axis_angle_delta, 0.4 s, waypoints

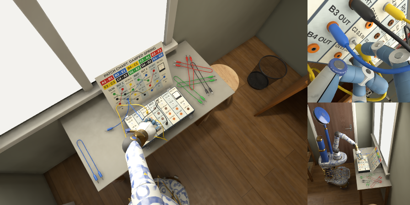R 459 -244 83, 24 -60 -76, 29 -70 65, 19, tips 0 28 102, 12 6 146, -9 6 145. Base. Camera 264 -94 995, 30 -22 -93, -58 -82 1

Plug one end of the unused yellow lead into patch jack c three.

position: 0.0 0.0 -0.9; rotation: 0.64 0.70 0.32 0.1; gripper: 0.5; thumb: 0.0 0.0 0.0; index: -1.9 -0.2 -1.0; middle: 1.8 -0.3 -1.0
base: 0.0 0.0 0.0
